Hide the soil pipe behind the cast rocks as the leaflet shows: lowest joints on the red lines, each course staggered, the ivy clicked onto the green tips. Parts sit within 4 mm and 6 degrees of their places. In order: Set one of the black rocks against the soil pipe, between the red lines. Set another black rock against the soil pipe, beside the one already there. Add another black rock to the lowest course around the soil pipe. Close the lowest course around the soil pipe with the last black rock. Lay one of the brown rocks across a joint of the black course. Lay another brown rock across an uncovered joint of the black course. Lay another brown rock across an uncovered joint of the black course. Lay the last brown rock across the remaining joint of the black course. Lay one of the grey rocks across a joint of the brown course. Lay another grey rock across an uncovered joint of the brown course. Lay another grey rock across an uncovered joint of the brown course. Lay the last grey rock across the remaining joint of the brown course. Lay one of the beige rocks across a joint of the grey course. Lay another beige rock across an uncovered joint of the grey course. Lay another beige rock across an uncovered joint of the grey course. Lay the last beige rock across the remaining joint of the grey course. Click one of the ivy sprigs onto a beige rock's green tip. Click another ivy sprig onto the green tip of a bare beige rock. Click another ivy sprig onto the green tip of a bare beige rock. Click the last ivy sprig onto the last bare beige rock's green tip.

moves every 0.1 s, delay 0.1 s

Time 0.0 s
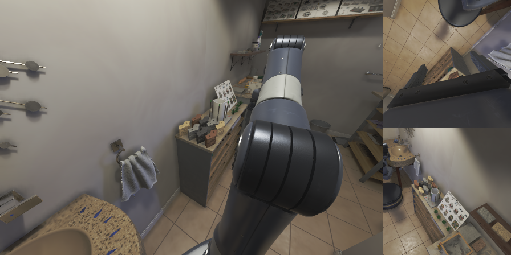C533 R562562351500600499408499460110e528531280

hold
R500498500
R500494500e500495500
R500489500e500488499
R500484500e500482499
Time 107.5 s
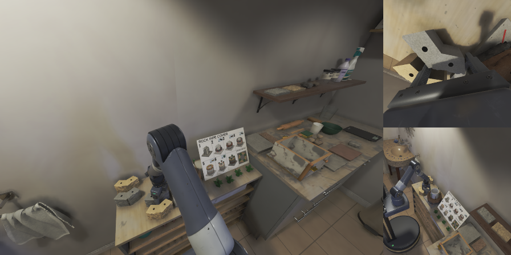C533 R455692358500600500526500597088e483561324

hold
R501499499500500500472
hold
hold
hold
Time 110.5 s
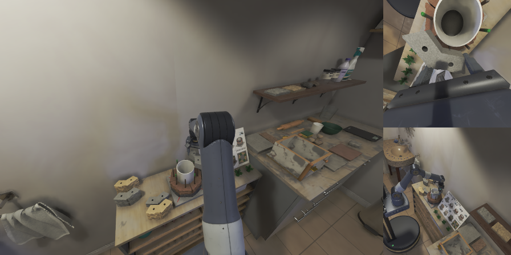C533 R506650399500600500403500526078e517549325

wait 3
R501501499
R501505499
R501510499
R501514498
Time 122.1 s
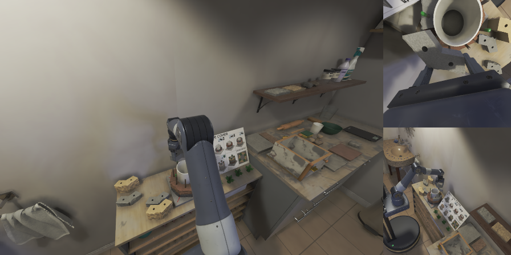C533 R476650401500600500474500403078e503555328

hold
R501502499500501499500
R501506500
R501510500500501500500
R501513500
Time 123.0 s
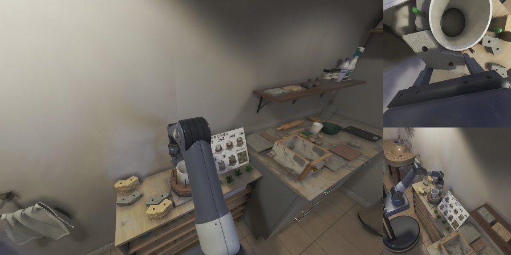C533 R476660401500600500473500404078e502558332

R500526501
R500528500
R500524500
R500518500
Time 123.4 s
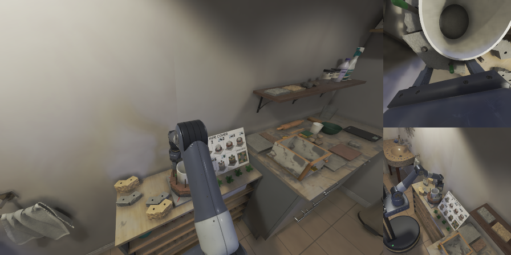C533 R476672401500600500473500404078e500563336

R500511501
R500505501
R500501500
hold
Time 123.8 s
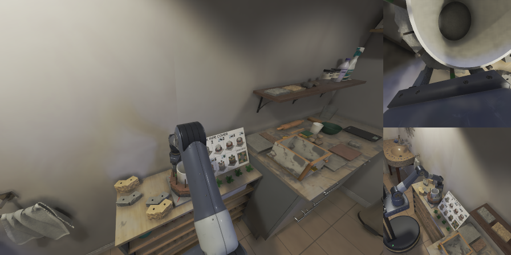C533 R476677401500600499473499404078e500566339

hold
R500500500501500500514
R501500499501500500508
hold
hold
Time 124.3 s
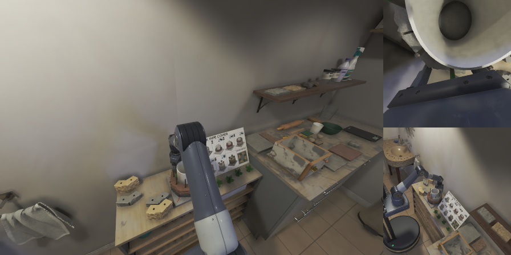C533 R476677401500600500473500404086e500566339

hold
R501490499
R501478499
R501462499
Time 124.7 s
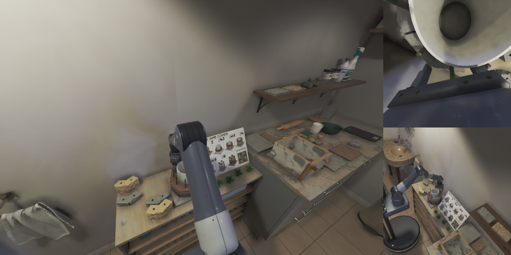C533 R476675401500600500473500404086e500565338

R500450499
R500450499
R500458498500499500500
R496475492500494500500
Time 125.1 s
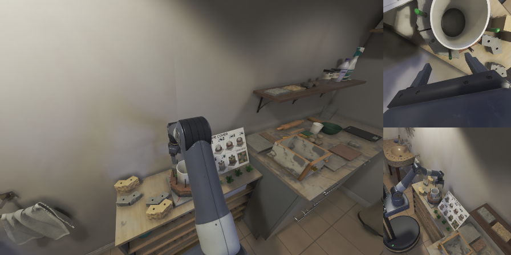C533 R476655401500600500473500404086e502557331

R490489483500486500500
R480497470499475500500
R472500458500465500500
R468504451500461500500
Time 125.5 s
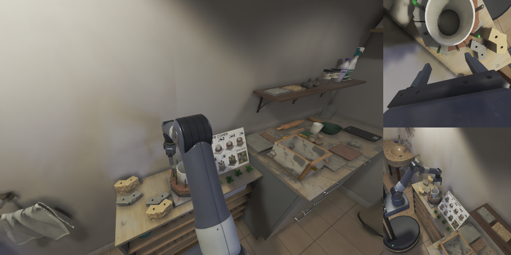C533 R469650392500600500501500400086e501552324

R466509447500460500500
R466519448500461500500
R468529451500463500500
R471538457500466500500
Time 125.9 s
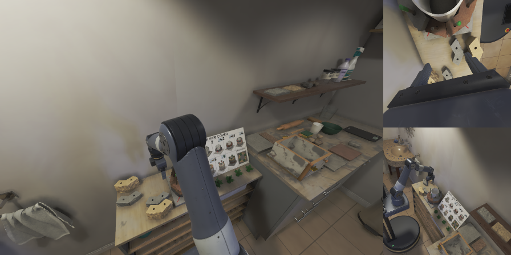C533 R454657369500600501557500418086e495547314

R475545462499468500500
R481545471499475500500
R487542479500482501500
R494530489500491501500
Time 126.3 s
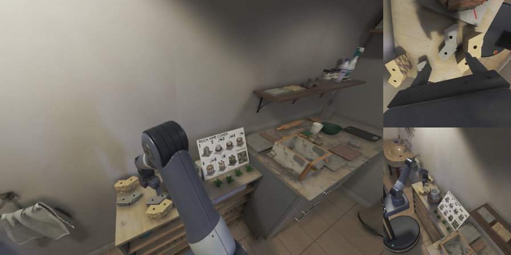C533 R444676354501600500587499450086e484552314

R499518496
R501508500500500501500
R501503500
R501500500500500500500
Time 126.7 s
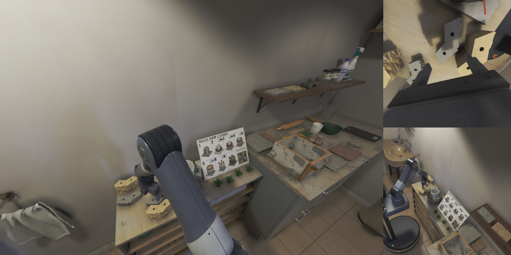C533 R443684353500600500589500454086e480557317

hold
hold
R501503500
R501509500
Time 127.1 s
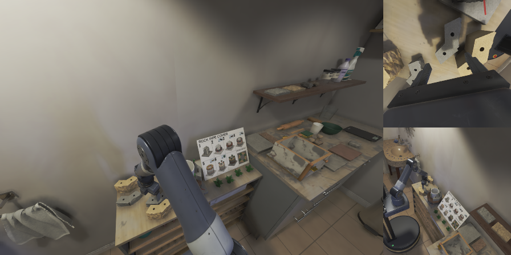C533 R443684353500600500589500455086e479557317

R501519500
R501528500
R501532500
R501530500
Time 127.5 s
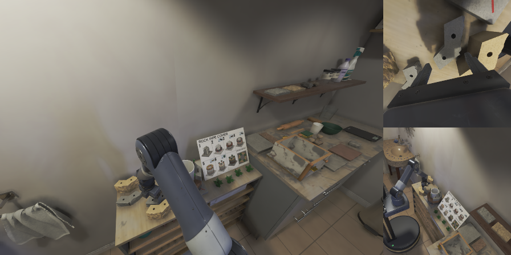C533 R443694353500600500589500454086e476562320

R501521500
R501512499
R501504499
hold
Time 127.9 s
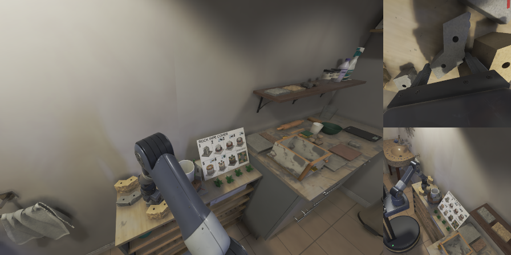C533 R443702353500600500589500454086e473569324

hold
R501499500500500500475
hold
hold
hold
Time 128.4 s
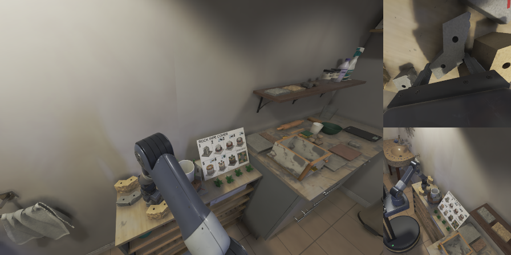C533 R443702353500600500589500454078e472569324

R501495500
R501486500
R501471499
R501454499
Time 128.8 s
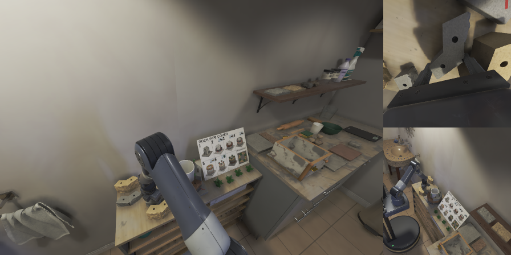C533 R443700353500600500589500454078e473567323

R501443499
R502439500
R502438500
R503440500
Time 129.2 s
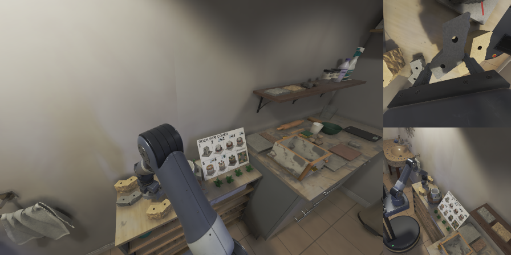C533 R443677353500600500589500454078e482553314

R509443502
R521451505
R536464508
R551481511
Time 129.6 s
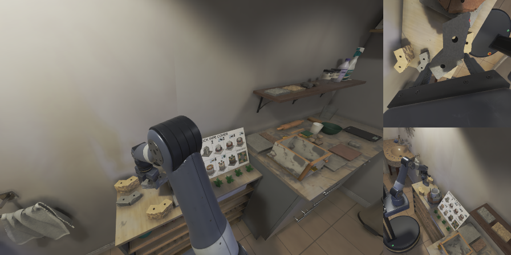C533 R447654354500600500589500454078e494543305

R559493513
R562497514
R561498514
R557499513501500499500
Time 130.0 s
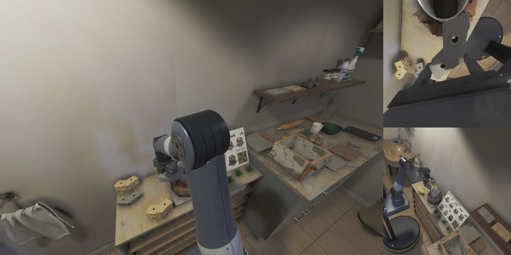C533 R471649359499600499589500454077e506538302

R546499510
R530499506
R517499504
R507500502
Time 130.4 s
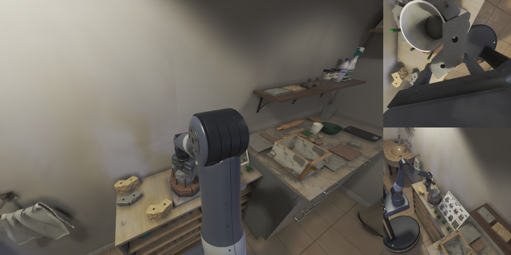C533 R490649364499600500589501454077e513537301

R501501500
hold
hold
hold
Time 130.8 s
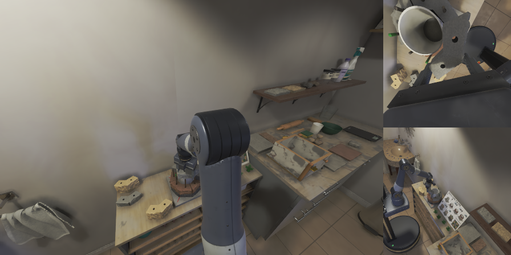C533 R492650364500600500589500454078e514537302

R501502499
R502506499
R502510499
R501512499
R501513499
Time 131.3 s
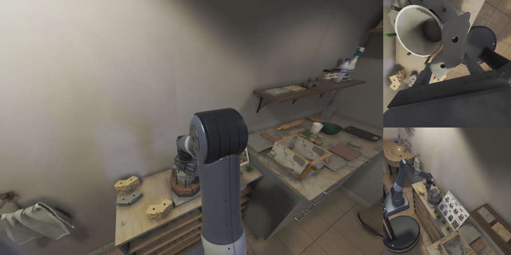C533 R492653364500600500589500455078e513538304

R501514499
R501514499
R501516498
R501521498
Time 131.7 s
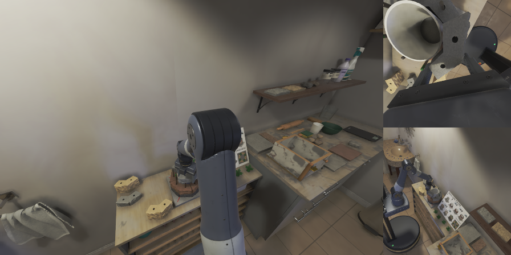C533 R493660364500600500589500455077e512540308

R500525498
R500525498
R501523498
R501519498
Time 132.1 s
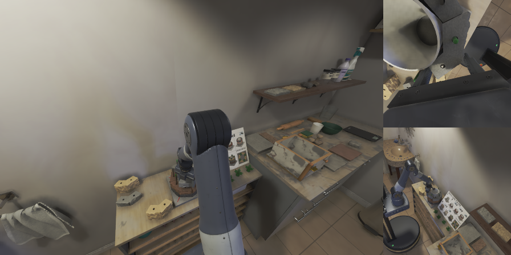C533 R492670364500600500589500455077e509544315

R501514498
R500508498
R500504498
hold
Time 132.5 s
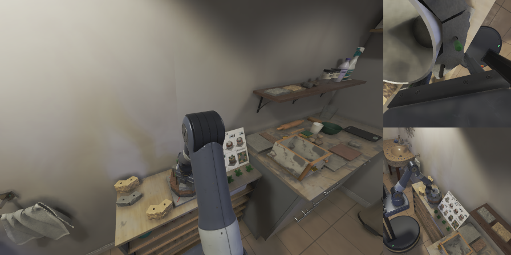C533 R493677364500600500589500455077e508547320

hold
R501501499500500500514
R501500500500500500511
hold
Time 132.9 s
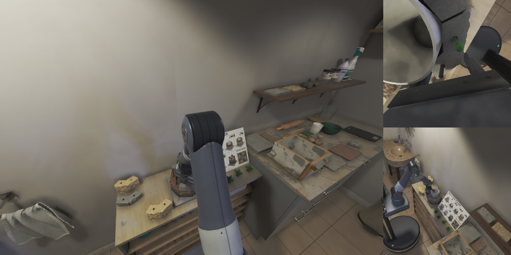C533 R493677364500600500589500455083e508547320

hold
hold
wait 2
R500490499
R500478499
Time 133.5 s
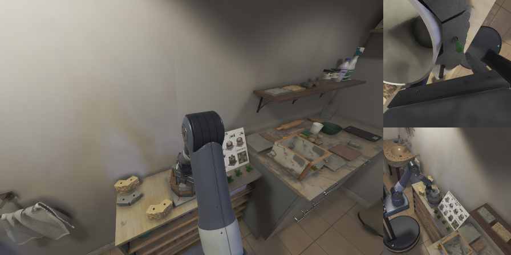C533 R493677364500600500589500455088e508547320

R501462499
R501451500
R500452500
R499460499
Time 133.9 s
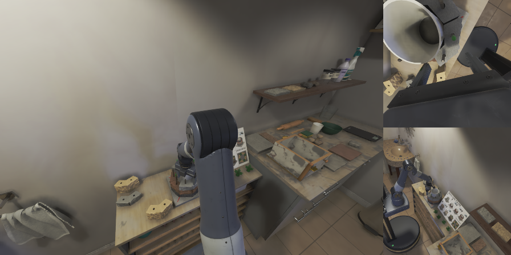C533 R493659364500600500589500455088e511541310

R491476498
R480491498
R464498496
R450499495
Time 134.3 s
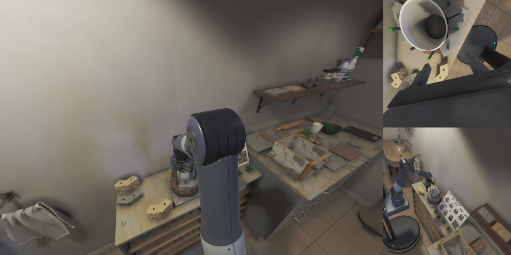C533 R486651363500600500589500455088e512537303

R442500493
R438500493500499501500
R435499493500499501500
R435500493
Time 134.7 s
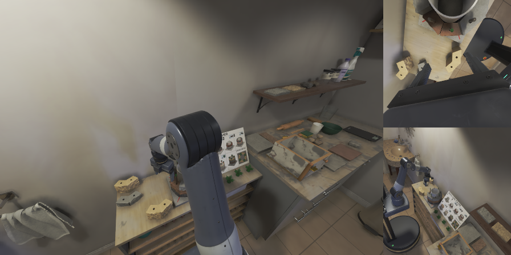C533 R460650361500600500590500455088e502540305

R435502493
R436505493
R438514493
R441525493500499501500
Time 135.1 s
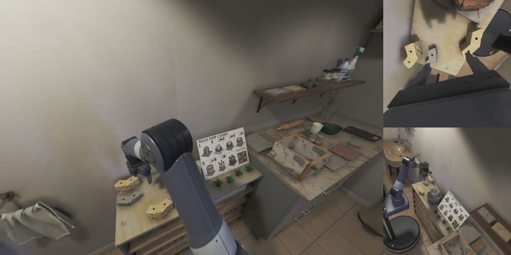C533 R431652357501600500589500455088e487547308

R447534494
R450541495
R457548496
R464553496
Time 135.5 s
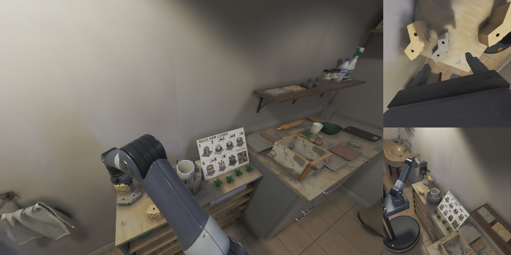C533 R408668354501600500590499456088e469562312

R477551498
R489545500
R497532500
R500519500
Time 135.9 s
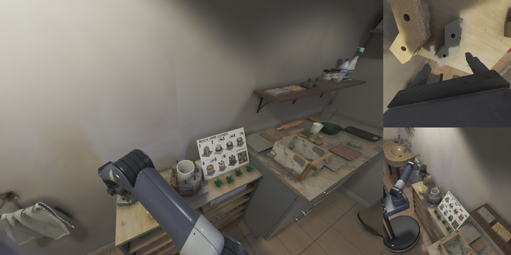C533 R399690353501600500590499456088e457579316

R501509500
hold
hold
R502499500
hold
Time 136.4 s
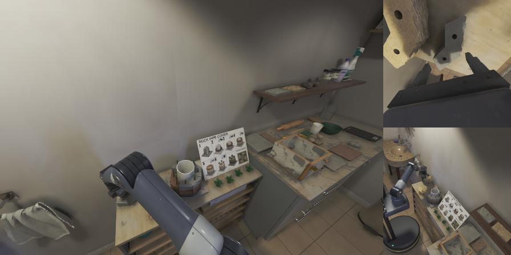C533 R399693353500600500590500456088e456582317

hold
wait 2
R501503500
R502508499
R502512499
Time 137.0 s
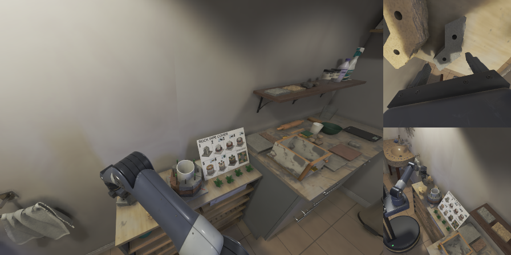C533 R399694353500600500590500456088e456583317

R502513499
R501511500
R501508500
R501504500
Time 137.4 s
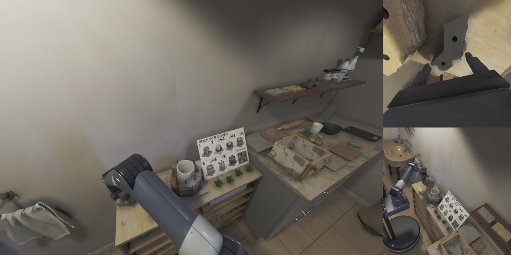C533 R399699353500600500590500456088e455586318

hold
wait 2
R501499499500500500472
hold
hold
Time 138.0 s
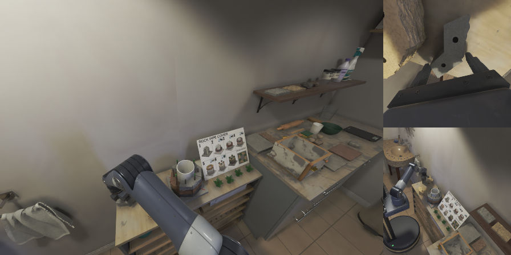C533 R399701353500600500590500456088e454587318

R501499500
hold
hold
R501494500
R501485500
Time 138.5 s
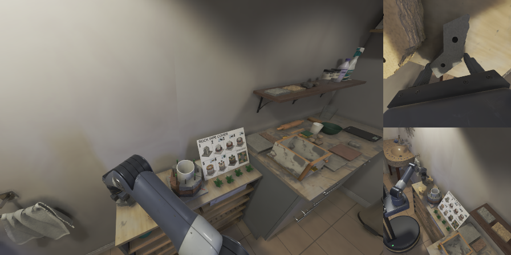C533 R400701353500600500590500456078e454587318

R502468500500501500500
R504450501500503500500
R512440504500510500500
R524440508500521500500
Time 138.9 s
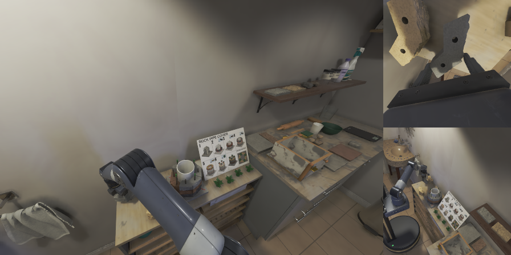C533 R401685354500600500588500452078e458579316

R534444513500530500500
R542448516500535500500
R546453518500537499500
R550454520500540499500
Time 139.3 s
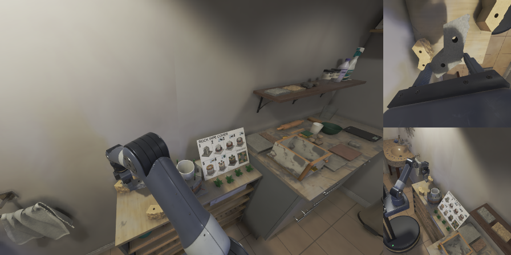C533 R416662360499600500557500418078e471561314

R552463521500542500500
R558473523500547500500
R562484524499546500500
R563492525500542500500
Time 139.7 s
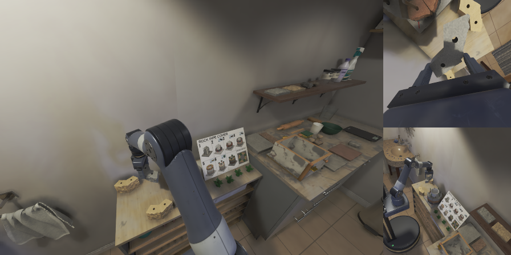C533 R438648370499600500494500400078e487550313

R560497525500531499500
R556499523500517499500
R545498518500507499500
R532498512
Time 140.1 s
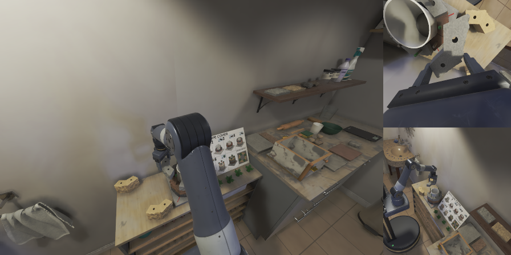C533 R463647380500600500456500410078e499547315

R517499505
R507500502
R501500500
R500500499
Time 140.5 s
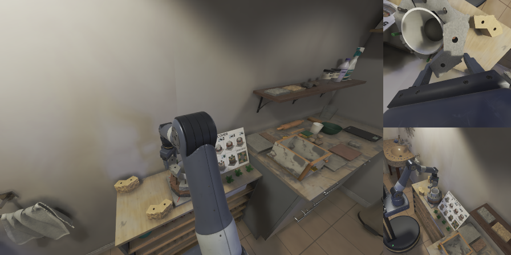C533 R470648383500600500456500410078e502546317

hold
hold
hold
R500501498
R500505497
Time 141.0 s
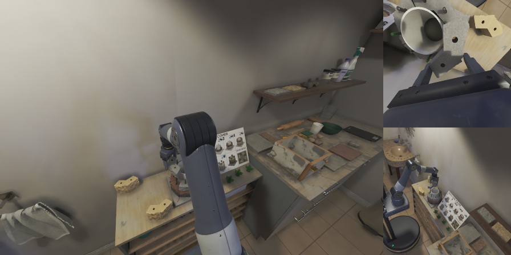C533 R469648383500600500456500410078e502546317

R500510498
R500513499
R501513499
R501514499
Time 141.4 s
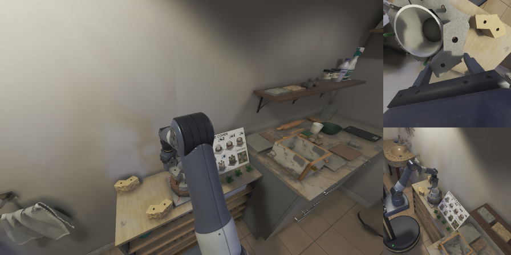C533 R469654383501600500456500410078e501548318

R501515498
R500516499
R500519499
R500522498
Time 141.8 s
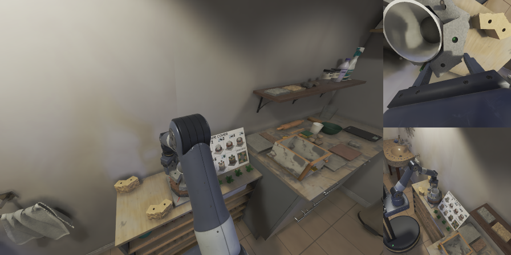C533 R469661383501600500456501410078e499550321

R500520498
R500515498
R500509499
R499505499
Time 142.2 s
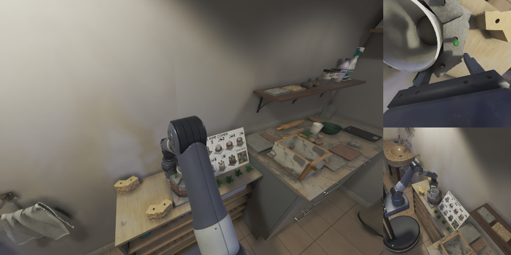C533 R469670382501600500456500410078e497554325

hold
hold
hold
R500499499500500501514
R501499499500500501513
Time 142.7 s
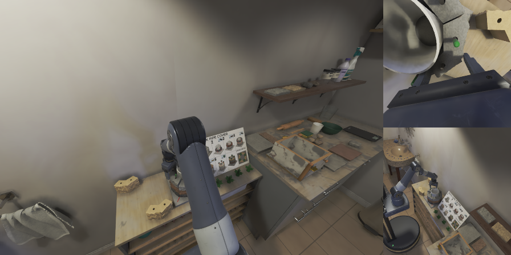C533 R469671382500600500456501410078e497555326

hold
hold
hold
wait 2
R501491500
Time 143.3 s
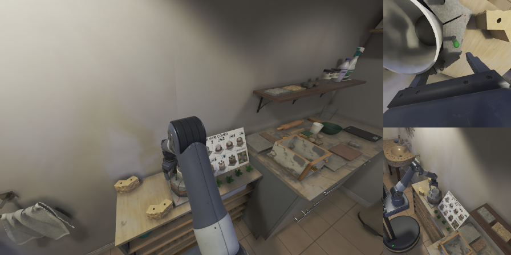C533 R469671382500600500456500410091e497555326

R501480500
R501467499
R501459499
R500466499
